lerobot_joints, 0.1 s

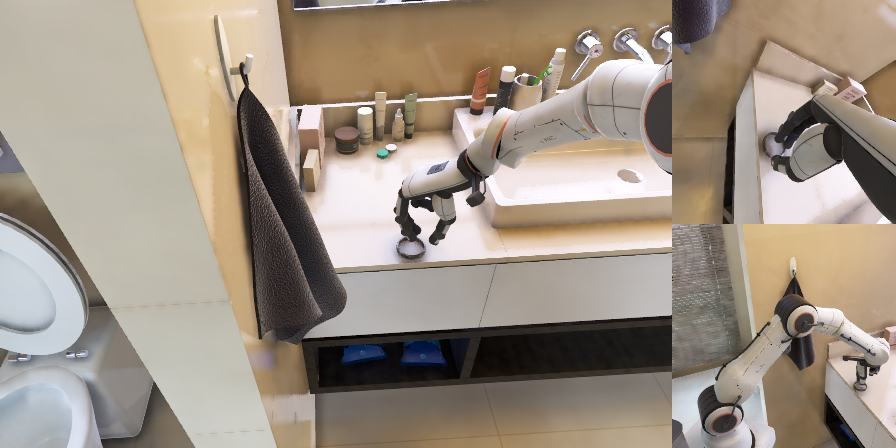R joints 41 40 90 37 43 -100, 628 -343 862, -4 -1 -100, 98 21 -5, 23, tips 22 44 176, 33 88 178, 9 88 178, -14 57 94, -30 56 85. Torso joints 533. Camera 257 294 1572, 52 -52 -68, -74 -68 -4
{"j1.pos": 40.6, "j2.pos": 40.4, "j3.pos": 90.3, "j4.pos": 37.1, "j5.pos": 43.0, "j6.pos": -100.4, "grip.pos": 17, "thumb_x.pos": 21.6, "thumb_y.pos": 44.0, "thumb_z.pos": 176.4, "index_x.pos": 33.5, "index_y.pos": 88.4, "index_z.pos": 177.7, "middle_x.pos": 8.7, "middle_y.pos": 88.5, "middle_z.pos": 177.5, "ring_x.pos": -14.2, "ring_y.pos": 57.4, "ring_z.pos": 94.2, "little_x.pos": -30.2, "little_y.pos": 55.6, "little_z.pos": 85.0, "t1.pos": 533.2}

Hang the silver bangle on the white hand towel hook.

{"j1.pos": 40.6, "j2.pos": 42.7, "j3.pos": 90.5, "j4.pos": 40.6, "j5.pos": 40.9, "j6.pos": -103.3, "grip.pos": 17, "thumb_x.pos": 21.7, "thumb_y.pos": 43.9, "thumb_z.pos": 176.4, "index_x.pos": 33.5, "index_y.pos": 88.6, "index_z.pos": 177.3, "middle_x.pos": 8.6, "middle_y.pos": 88.5, "middle_z.pos": 177.5, "ring_x.pos": -14.4, "ring_y.pos": 57.7, "ring_z.pos": 93.9, "little_x.pos": -30.1, "little_y.pos": 56.1, "little_z.pos": 84.6, "t1.pos": 533.3}
